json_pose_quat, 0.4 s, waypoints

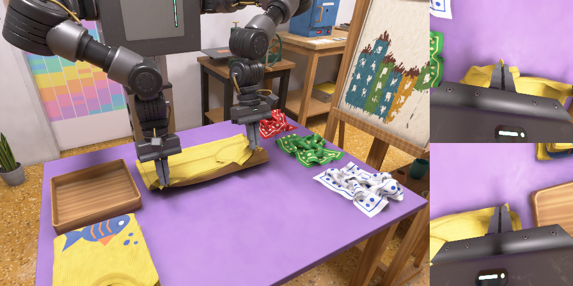R 556 -139 860, 24 0 -97, -1 -100 0, 3. L 588 134 914, 33 -1 -94, -1 -100 1, 4. Base. Camera 1140 -280 1335, -76 39 -52, 46 89 0
{"right": {"position": [0.556, -0.139, 0.860], "rotation": [0.002, 0.993, -0.004, 0.120], "gripper": 0.003}, "left": {"position": [0.588, 0.134, 0.914], "rotation": [0.004, 0.986, -0.004, 0.167], "gripper": 0.004}, "base": [0.000, 0.000, 0.000]}

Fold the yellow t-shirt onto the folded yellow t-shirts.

{"right": {"position": [0.535, -0.140, 0.867], "rotation": [0.002, 0.987, -0.004, 0.161], "gripper": 0.006}, "left": {"position": [0.539, 0.136, 0.932], "rotation": [0.007, 0.979, -0.003, 0.202], "gripper": 0.005}}
